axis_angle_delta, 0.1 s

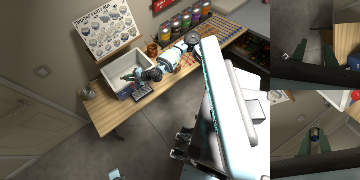R 596 -134 374, 93 24 -29, -35 27 -90, 20. L 407 407 309, 47 2 -88, 65 -69 33, 41. Base. Camera 234 216 1079, 33 -35 -87, -89 -44 -16

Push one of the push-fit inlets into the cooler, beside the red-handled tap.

right position: 1.1 4.5 -3.7; rotation: -0.40 -0.55 -0.73 10.7; gripper: 0.0
left position: -0.3 0.3 0.0; rotation: 0.01 -0.16 0.99 8.6
base: 0.0 0.0 0.0
